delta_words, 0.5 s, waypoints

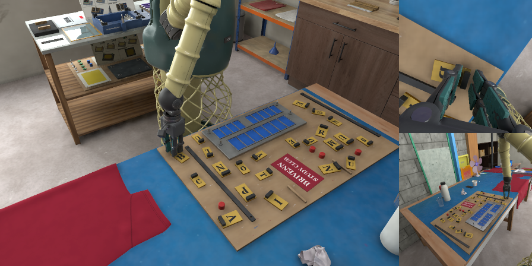R -103 810 889, -1 100 0, -70 -1 72, 25. Base. Camera 845, 0 64 77, 100 0 0

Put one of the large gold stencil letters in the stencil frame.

R down 2 near 1 tipaway 0 close 25 B500500500
